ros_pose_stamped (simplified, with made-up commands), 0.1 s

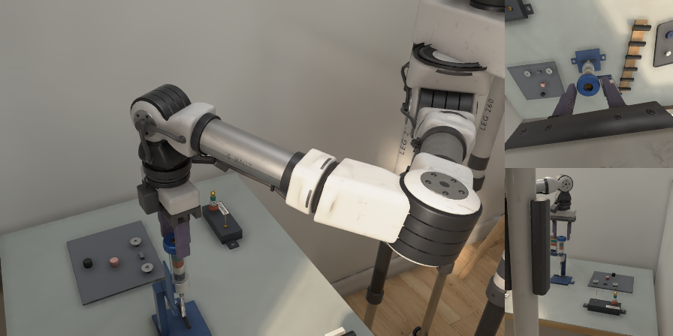R 730 -49 213, 1 0 -100, -8 100 0, 48. Base. Camera 892 515 724, -40 -74 -55, -88 47 0
pose: {position: {x: 0.7299, y: -0.0493, z: 0.2127}, orientation: {x: -0.041, y: 0.999, z: 0.001, w: 0.004}}
gripper: {position: 0.0481}
base: {forward: 0.0000, left: 0.0000, turn_left: 0.000}

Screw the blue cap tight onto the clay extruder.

pose: {position: {x: 0.7300, y: -0.0492, z: 0.2128}, orientation: {x: -0.290, y: 0.957, z: -0.003, w: 0.005}}
